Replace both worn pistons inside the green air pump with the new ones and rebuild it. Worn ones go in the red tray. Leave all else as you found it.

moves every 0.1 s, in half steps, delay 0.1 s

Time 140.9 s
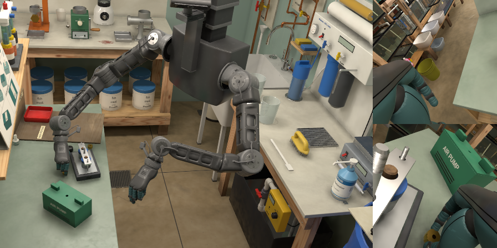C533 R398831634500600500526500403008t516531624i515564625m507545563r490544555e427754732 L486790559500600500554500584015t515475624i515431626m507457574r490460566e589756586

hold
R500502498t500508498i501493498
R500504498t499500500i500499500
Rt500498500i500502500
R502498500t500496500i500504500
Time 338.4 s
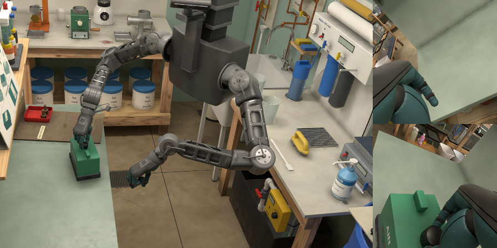C533 R416802650501600500462500408015t514526624i515568625m507545563r490542556e432748764 L485790577500600500593500537015t515475624i516432625m506457574r490460566e599747580

R498500500502604500500
R498498500502604500500
R498498500502604502500
R498498500502582502500
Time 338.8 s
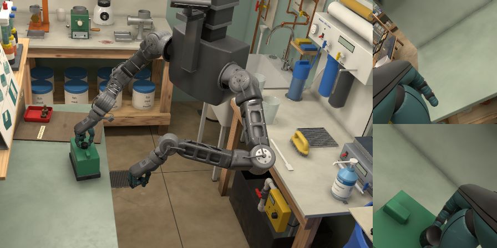C533 R416802650502600500408501460015t515526624i515567625m507545563r490542556e446766752 L485790577500600500593500537015t515475624i516432625m506457574r490460566e599746580

R500498500502540502500
hold
hold
hold
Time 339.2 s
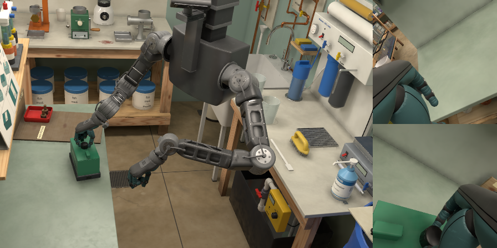C533 R416802650500600500400500496015t515526624i515567625m507545563r490542556e452772742 L485790577500600500593500537015t515475624i516432625m506457574r490460566e599746580

Rt501507499i501494499
R498498500500490500500t501500500i500499500
R498500500500454500500t500498500i500502500e472474545
R498500500500418498500t500497500i500503500
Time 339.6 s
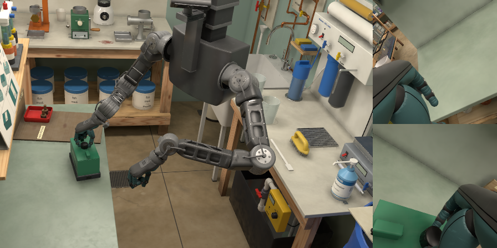C533 R416802650500600500401500489017t515524624i515568625m507545563r490542556e451772742 L485790576500600500593500537015t515475624i516432625m506457574r490460566e599746580

R500500502500400498500
R502500500498394498500i500501500
R502500500498394498500m500500502r500499502
R500500500498396498500i500501500m500499506r500499505
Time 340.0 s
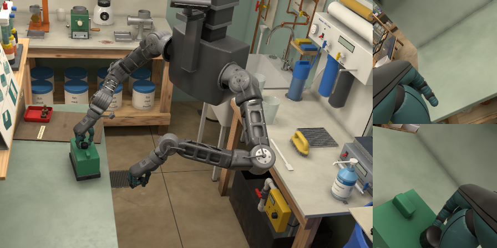C533 R416802650501600501434501425021t515522624i515571625m507545563r490542556e440759758 L485790577500600500593500537015t515475624i516432625m506457574r490460566e599747580

R500498500498402498500r500498506e434410521
R500498500496410497500m500500506r500499506e438418502
R498498500498414498500m500500505r500499504e446430485
R498500502498416498500m500500505r500500503e453444470
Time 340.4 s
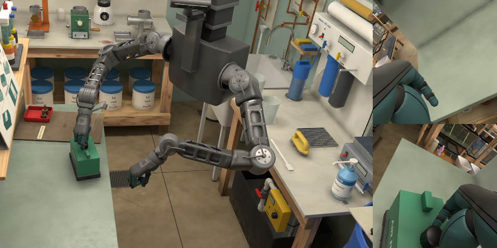C533 R416802650500600501498501400021t515522624i515572625m507544570r490540563e427741763 L485790577500600500593500537015t515475624i516432625m506457574r490460566e599747580

R496500501498416498500m499500502r500500502e465470460
R498500502498410498500m499500502
R502500498498404498500
R502500498500398498500m500500501
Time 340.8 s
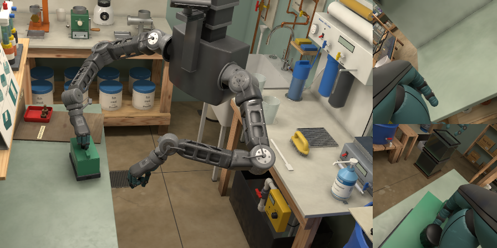C533 R416802651500600500559500419021t515522624i515572625m506544574r490540565e420735755 L485790577500600500593500537015t515475624i516432625m506457574r490460566e599747580

R500500500500396500500
R500500500500396500500
R500500500500396500500
R500500500500396500500e493496407
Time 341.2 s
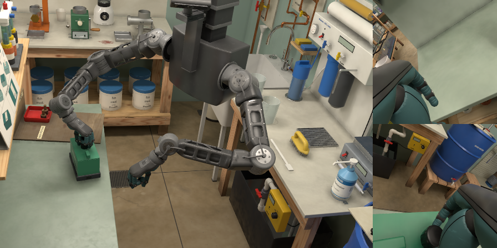C533 R416802651501600500598499482021t515522624i515572625m506543574r490540566e418740737 L485790577500600500593500537015t515475624i516432625m506457574r490460566e599747580

R500500500502402500500
R498500500502438500500
hold
R500502502502496502500
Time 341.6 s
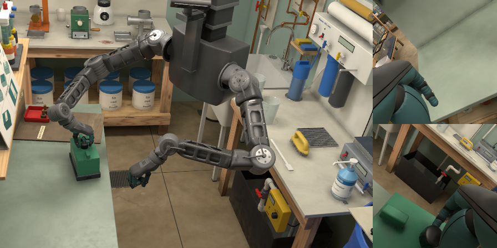C533 R416802650501600500593499538021t515522624i515572625m506543574r490540566e418740721 L485790576500600500593500537015t515475624i516432625m506457574r490460566e599746580

hold
R500500500t500505500i500495500
R500500502500502500500
R500500500500504500500t500505500
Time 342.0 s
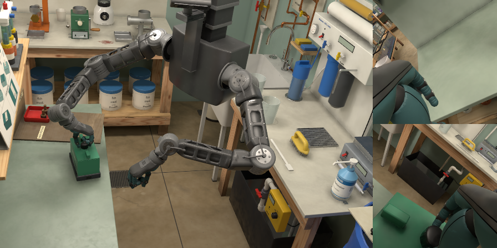C533 R416802650501600500592499538018t515523624i515570625m506543574r490540566e418740721 L485790577500600500593500537015t515475624i516432625m506457574r490460566e599746580

R500500500500504500500t500502499
R500500500500512500500t501508498i501492498m500500498r500500499
R500500500500546500500t501513497i501487497m500500497r500500497
R500500500500582500500t502515496i502486496m500500497
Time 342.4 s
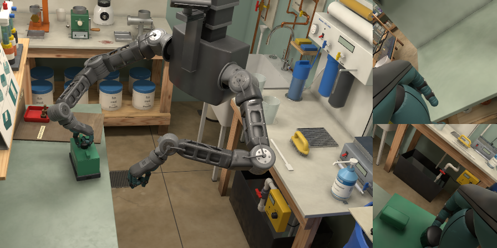C533 R416802650501600500595499530017t515524624i516569625m506543573r490540565e418740722 L485790576500600500593500537015t515475624i516432625m506457574r490460566e599746580

R500500500500600502500m500500497r500500497e501498584
R500500498500604502500m500500497r500500497
R498500498500604500500m500500497
R498500500500602500500t501514497i501486497m500500497r500500497
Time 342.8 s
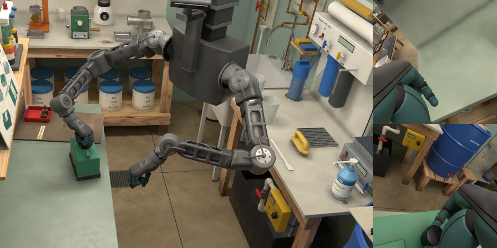C533 R416802650500600501591500458016t515525624i516568625m506544569r490540561e418740738 L485790577500600500593500537015t515475624i516432625m506457574r490460566e599746580

R498498500500598502500
R498498500500596502500m500500497r500501497
R498500500498590502500
R498500498498584502500m500500497
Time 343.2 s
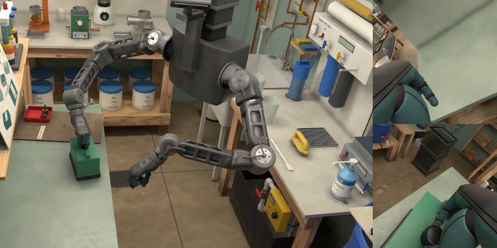C533 R416802650500600501540501409015t516526624i516569625m506544566r490541558e420735755 L485790577500600500593500537015t515475624i516432625m506457574r490460566e599746580

R498500498500580500500i501486496m500501498r500501499e522514531
R498500498500580500500e542554525
R498500498500582500500e556578514
R498498500500590502500m500501499r500501499
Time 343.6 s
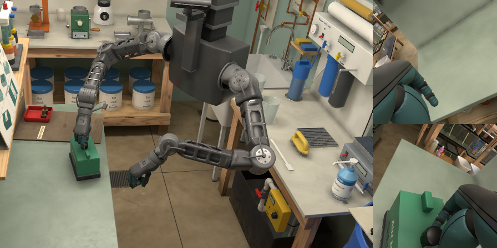C533 R417802650501600500482501402016t515525624i515568625m506544563r490542556e425738763 L485790577500600500593500537015t515475624i516432625m506457574r490460566e599746580

R496500499502600502500
R496500499502604502500
R496498499502604502500
R496498499502604502500
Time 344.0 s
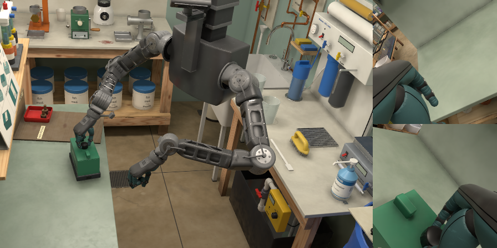C533 R416803650501600500421501439017t516525624i515568625m506545562r490543556e437756759 L485790577500600500593500537015t515475624i516432625m506457574r490460566e599746580

R498498502502604502500
R498498502502574502500
R500498500502532502500
R500498502
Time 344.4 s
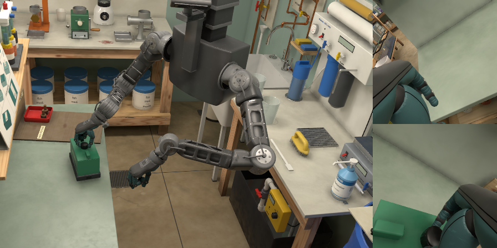C533 R416803650501600500400501494017t515525624i515568625m506545562r490543556e449770743 L485790576500600500593500537015t515475624i516432625m506457574r490460566e599746580

hold
Rt501513497i502488497
R498498502500498500500t501506499i501495499
R498498500500494500500t500499500i500501500
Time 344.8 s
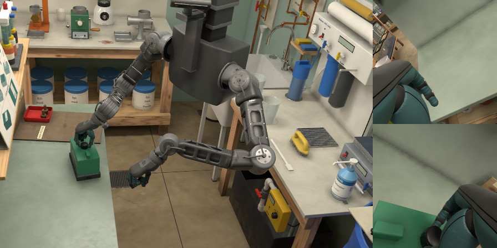C533 R416802650501600500400501496017t516525624i515568625m506545562r490543556e449770742 L485790577500600500593500537015t515475624i516432625m506457574r490460566e599746580

R498498500500466500500t500498500i500503500
R498500500500426500500t499497500
R500500502500402500500i500502500e445434587
R502500502500396498500
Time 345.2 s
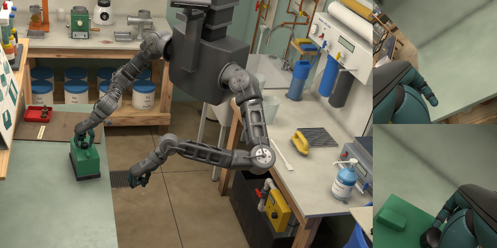C533 R416802650500600501408501461021t516522625i515571625m506545562r490543556e445766749 L485790577500600500593500537015t515475624i516432625m506457574r490460566e599746580

R502500500498396498500m500499504r500499503
R502500498498396498500m500499505r500499505
R502500500498400498500i500501500m500500506r500499505e440412524
R500498500496408497500m500500506r500499506e438408505
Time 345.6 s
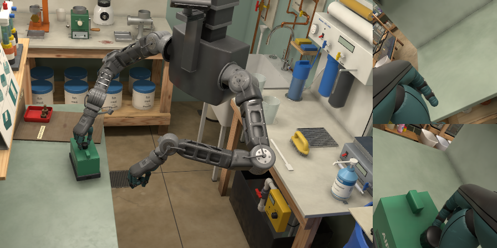C533 R416803650500600501460501408022t515521625i515571625m506544567r490542559e433749762 L485790577500600500593500537015t515475624i516432625m506457574r490460566e599747580

R498498502498416498500m500500505r500499505e443416490
R498500502498420498500m500500502r500499504e454438474
R498500502498420498500m500500502
R498500502498416498500
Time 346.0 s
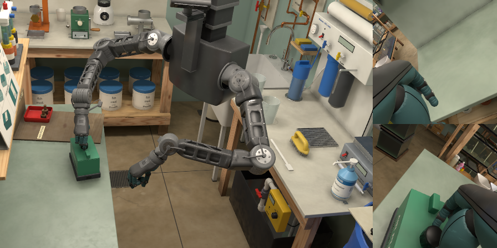C533 R416802650500600501522501402022t515521625i515572625m506544572r490540565e421733760 L485790577500600500593500537015t515475624i516432625m506457574r490460566e599746580

R502500500500410498500r500500501
R500500498500404498500m500500502
R500500498500400498500
R500500500498398498500
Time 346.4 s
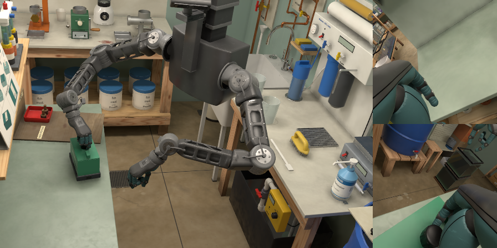C533 R416802650501600500578500438022t515521625i515572625m506544574r490540566e419737749 L485790577500600500593500537015t515475624i516432625m506457574r490460566e599746580

R500500500500396500500t500501500e489506406
R500500500500396500500
R498500500500396500500
R500502502502414500500
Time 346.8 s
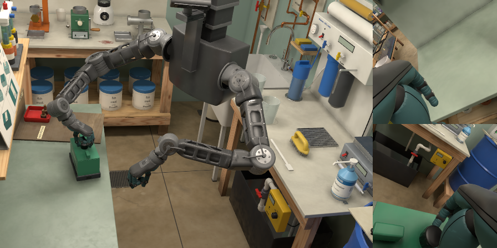C533 R416802650502600499600499509022t515521625i515572625m506544574r490540566e417739730 L485790577500600500593500537015t515475624i516432625m506457574r490460566e599746580

R500500502502454502500
hold
hold
hold
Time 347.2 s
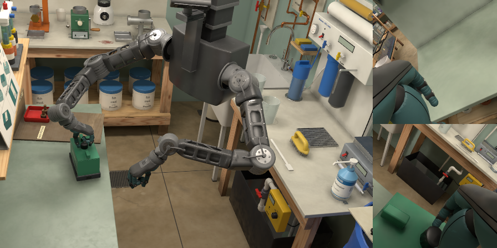C533 R416802651501600500592499538022t515522625i515572625m506544574r490540566e417739721 L485790577500600500593500537015t515475624i516432625m506457574r490460566e599746580

R498500498500502500500t500506500i500496500
R498500500500504500500
R500500500500504500500t500506500i500496500
R500502500500510500500t500501500i499500500
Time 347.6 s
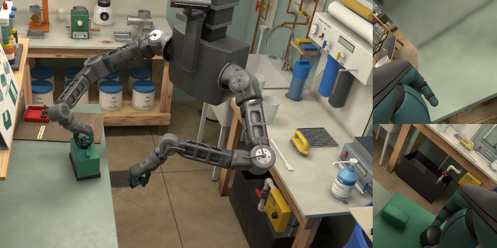C533 R416802650501600500593499537017t515525625i515570625m506544574r490540566e418739721 L485790577500600500593500537015t515475624i516432625m506457574r490460566e599746580

R500502500502546502500t501508498i501494499m500499499r500500499
R502502500502582502500t501515496i501487497m500500497r500500497e498500567
R502502502500600500500t502519494i502481495
R500500502500604500500m500500497r500500497
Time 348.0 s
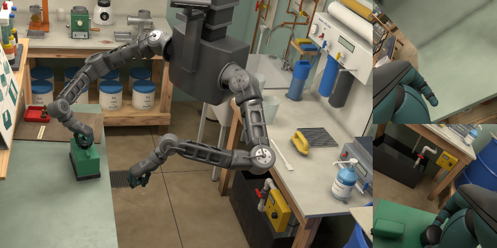C533 R416802650500600501600500496014t514527624i515569625m506544572r490540564e417739728 L485790577500600500593500537015t515475624i516432625m506457574r490460566e599746580

R500500500500604500500t503519495i502482495m500500497r500500497
R500500500498604500500i503482495m500500497
R500500500498600502500m500500497r500500497
R500500500500596502500m500500497r500500497e506466569
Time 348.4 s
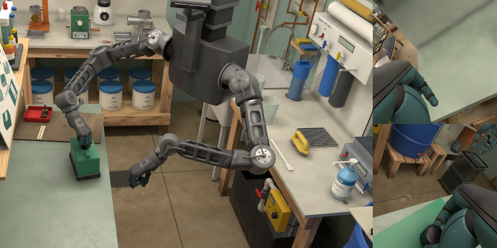C533 R416802650500600501569500428014t515528624i515568625m506544569r490540561e419738748 L485790577500600500593500537015t515475624i516432625m506457574r490460566e599746580

R500500498500588500500
R500500498498580500500t503519494m500500497r500501497e514492540
R502500498498578500500e530524535
R503500496500580500500m500500497e542552525
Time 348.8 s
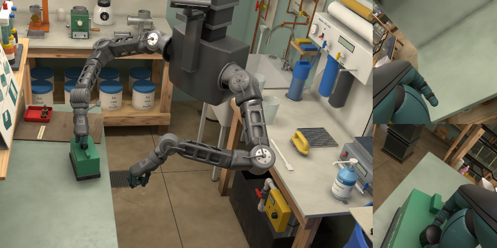C533 R416802650500600501513501401014t515527625i516568625m506544565r490541557e421733760 L485790577500600500593500537015t515475624i516432625m506457574r490460566e599747580

R503500496500582500500m500501498r500501499e558582514
R501500496500590502500e567596500
R498500498500598502500
R498498498502604500500
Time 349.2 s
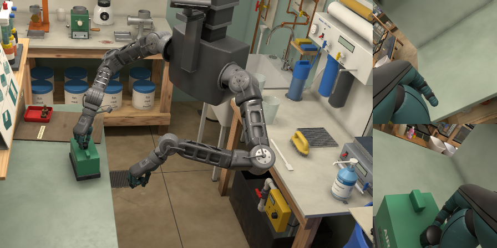C533 R416803650501600500460500408014t514527624i516567625m506545563r490542556e432747763 L485790577500600500593500537015t515475624i516432625m506457574r490460566e599747580

R498498498502606500500
R498500498502606502500
R498498498502604502500
R498498498502578502500
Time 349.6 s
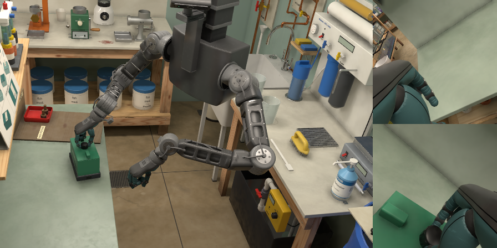C533 R416803650501600500404501471015t514526624i516567625m506545563r490542556e445766752 L485790577500600500593500537015t515475624i516432625m506457574r490460566e599747580

R498498498502538500500t505521494i501484495r500501500
R498498498
hold
Rt504520495i502485496
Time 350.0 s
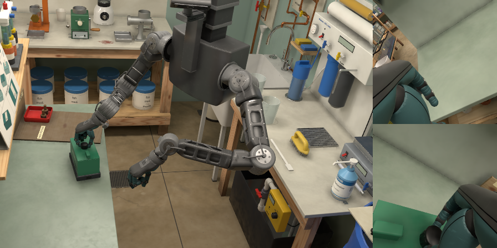C533 R416803650501600500400501496015t515526625i515567625m506545563r490543556e451772742 L485790577500600500593500537015t515475624i516432625m506457574r490460566e599747580

Rt502510498i501493498
R500498498502496500500t500499500i500501500
R500498498500470500500t500498500i500502500
R498500500500430498500t500496500i500504500e461458568
R500502502502404498500
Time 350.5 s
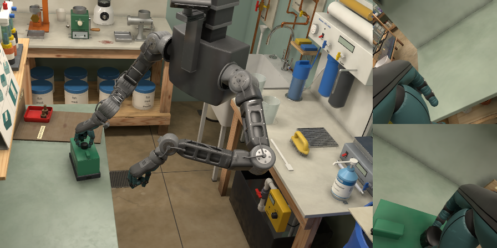C533 R416802650500600500401500488018t515524625i515569625m506545563r490543556e450771744 L485790576500600500593500537015t515475624i516432625m506457574r490460566e599747580

R502500502500396498500i500502500
R502502500500394498500t499499500
R502500500500394498500t500499500m500499503r500499502
R500500500498400498500m500499507r500498506e435410527
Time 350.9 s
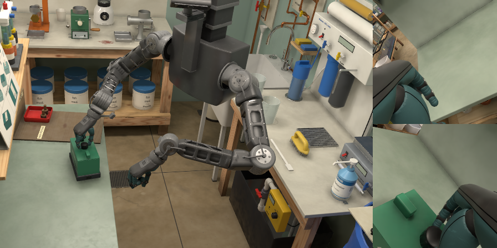C533 R416803650500600501428500431022t515521625i515572625m506545563r490543556e438756760 L485790577500600500593500537015t515475624i516432625m506457574r490460566e599747580

R500500500499410496500m500498507r500497507e433406507
R498500502498416498500t500500499m500500506r500498506e437414487
R495502503500418498500m500500502r500499504e450434475
R495502503500420498500t500501500m500500502r500500503
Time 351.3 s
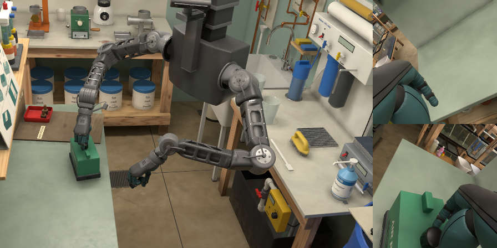C533 R417802650500600500498500400022t515521625i515572625m506543570r490540563e424737762 L485790577500600500593500537015t515475624i516432625m506457574r490460566e599746580

R498500500500416498500m500500502
R502502498501408496500
R500500498498402498500m500500502
R500498500498398498500
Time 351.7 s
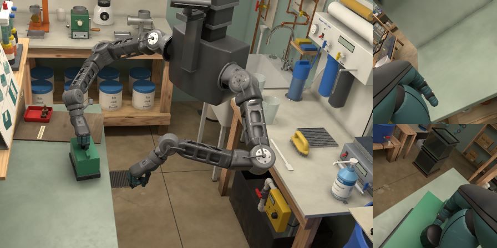C533 R416803650500600501557501418021t515521625i515572625m507543573r490540566e420736753 L485790577500600500593500537015t515475624i516432625m506457574r490460566e599746580

R500500500500396500500e487514407
R500500500500396500500
R500500500500396500500
R500502502502396500500
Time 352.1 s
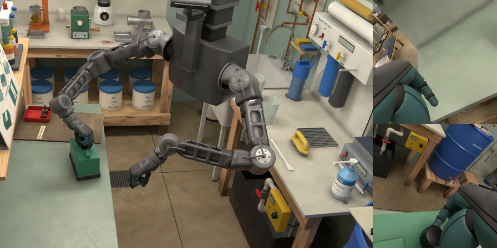C533 R416802650501600499598499480021t515522625i515572625m507543574r490540566e418740735 L485790577500600500593500537015t515475624i516432625m506457574r490460566e599746580

R498500500502414500500
R498500500502454502500
hold
hold
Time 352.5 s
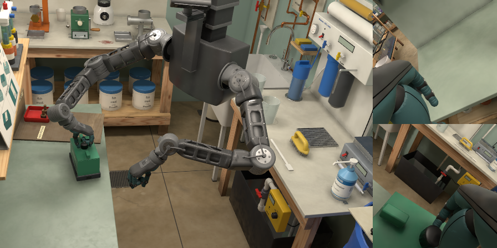C533 R416802650501600500593499538021t515522625i515572625m507543574r490540566e418740721 L485790576500600500593500537015t515475624i516432625m506457574r490460566e599746580

hold
R500500500500502500500t500506500i500496500
R500500500500504500500
R500500502500504500500i500496500
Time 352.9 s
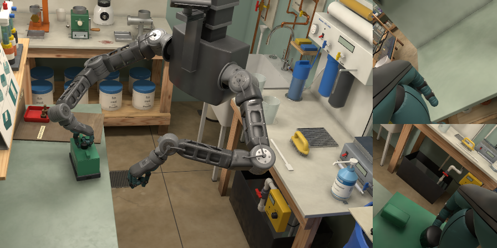C533 R416802650501600500593499537018t515524625i515570625m507543574r490540566e418740721 L485790577500600500593500537015t515475624i516432625m506457574r490460566e599746580

R500500500500512500500t500502499i500499500
R500500500500546500500t501509498i502492499m500501499r500500499e497498534
R500500500500582500500t501516496i502486496m500500497r500500497
R500500502502600500500t502520495i502482495m500500497
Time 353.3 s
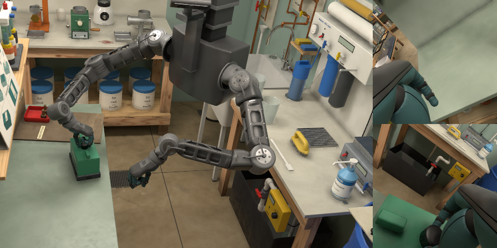C533 R416802650500600500599500514015t514526624i516569625m507543573r490540565e418740724 L485790576500600500593500537015t515475624i516432625m506457574r490460566e599746580

R500500500502604500500i502483495m500500497r500500497
R500498500500604502500t504519495i502483495m500500497r500500497
R500498500498604502500t505519494m500500497e509476596
R500498500498600500500m500500497r500500497
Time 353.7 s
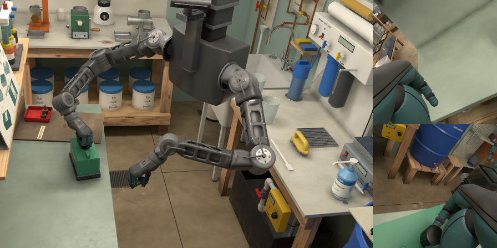C533 R416803650500600501582501442014t513527624i515568625m507543569r490540561e419740743 L485790577500600500593500537015t515475624i516432625m506457574r490460566e599746580

R498498500498596500500m500500497
R500498500500590502500t504518495m500500497r500501497
R502498498500584502500e515492544
R502498498498580500500t503518495m500501498r500501498e529524537
